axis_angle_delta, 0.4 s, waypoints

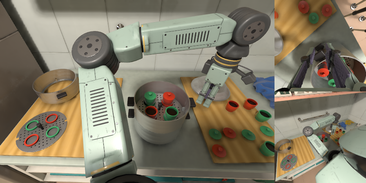R 536 -298 214, 0 1 -100, -69 72 1, 29. Base. Camera 238 -10 560, 72 -9 -69, -12 -99 0

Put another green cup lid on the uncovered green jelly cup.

position: -4.9 -9.2 -12.6; rotation: -0.96 -0.06 -0.28 0.3
